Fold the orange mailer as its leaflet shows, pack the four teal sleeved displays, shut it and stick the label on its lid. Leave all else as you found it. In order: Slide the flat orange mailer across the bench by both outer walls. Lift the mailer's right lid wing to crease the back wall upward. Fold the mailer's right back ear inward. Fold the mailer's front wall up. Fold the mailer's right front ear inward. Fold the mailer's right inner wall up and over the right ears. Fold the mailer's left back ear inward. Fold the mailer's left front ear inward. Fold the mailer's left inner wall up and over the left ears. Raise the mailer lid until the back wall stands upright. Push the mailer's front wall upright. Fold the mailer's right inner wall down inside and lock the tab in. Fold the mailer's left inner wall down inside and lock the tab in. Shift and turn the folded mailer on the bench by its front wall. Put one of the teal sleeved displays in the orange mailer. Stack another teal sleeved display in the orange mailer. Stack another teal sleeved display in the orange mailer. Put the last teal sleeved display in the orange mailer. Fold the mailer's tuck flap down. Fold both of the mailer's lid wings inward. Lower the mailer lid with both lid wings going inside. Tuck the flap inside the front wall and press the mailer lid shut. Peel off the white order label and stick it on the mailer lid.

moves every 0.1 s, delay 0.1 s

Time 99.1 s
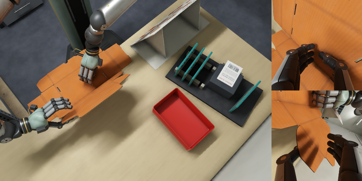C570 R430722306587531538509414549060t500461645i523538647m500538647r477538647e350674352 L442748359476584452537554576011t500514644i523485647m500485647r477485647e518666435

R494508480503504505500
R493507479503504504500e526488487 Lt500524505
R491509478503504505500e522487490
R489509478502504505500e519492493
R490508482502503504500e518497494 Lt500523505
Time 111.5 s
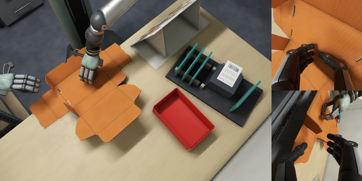C570 R383733339588545488545411497058t500462645i523537647m500537646r477537646e312638400 L443749359477584452537554576011t500514643i523485647m500485647r477485647e518666435

R471524493501516492500
R480531492500514491500 Lt500520506
R491536490498512492500
R503530487498509494500 Lt500521506
R513514482
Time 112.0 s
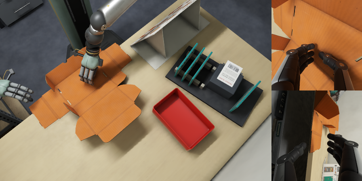C570 R375750332589531466528405489059t500461645i523538646m500538646r477538646e308659401 L443748359477584452537554576011t500515644i523485647m500485647r477485647e518666435

R517502482
R514498486 Lt500520505
R508498492
R503498497
hold
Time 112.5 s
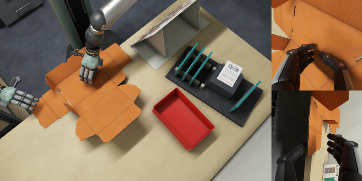C570 R380750326589531465529405489059t500461645i523538646m500538646r477538646e310662396 L443748359477584452537554576011t500515644i523485647m500485647r477485647e518666435

hold
R501491501
R501482501
R502474501
R503469502500499500500t500502500i500498500m500498500r500498500
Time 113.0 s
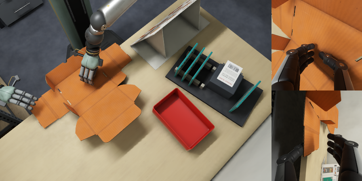C570 R381743326588531465529405488059t500461645i523538646m500538646r477538646e309657399 L443748359477584452537554576011t500515644i523485647m500485647r477485647e518666435

R505467505500497500500t500503500
R507468508500495499500t500510499i500495500m500495500r500495500
R509470511500492499500t500519496i500491499m500491499r500491499
R512472513499491500500t500521495i500490499m500490499r500490499
R515475515500491500500t500520494i500491498m500491498r500491498
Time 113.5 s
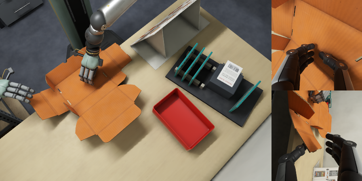C570 R386725331592531476531405493035t500476642i523528646m500528646r477528646e309646404 L443748359477584452537554576011t500515644i523485647m500485647r477485647e518666435

R517477516500491499500t500495502i500501501m500500501r500500501
R518480518500490499500i500502501m500502501r500502501
R520483520500491500500t500492504i500501501m500501501r500501501
R522487522500491500500t500500501
R523491522500492500500t500507499i500497500m500497500r500497500 Lt500519505
